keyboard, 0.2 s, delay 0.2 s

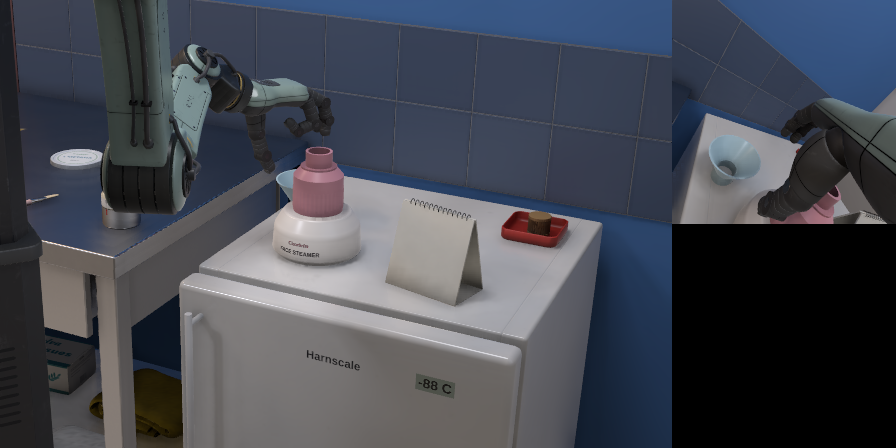R -54 566 1766, 32 90 29, 72 -43 54, 96, tips 19 -1 148, 30 114 150, 8 114 150, -13 49 80. Base. Camera 731, 1 37 93, 100 -3 0

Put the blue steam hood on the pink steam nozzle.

> a7 f19 w11 i3 q3 l5
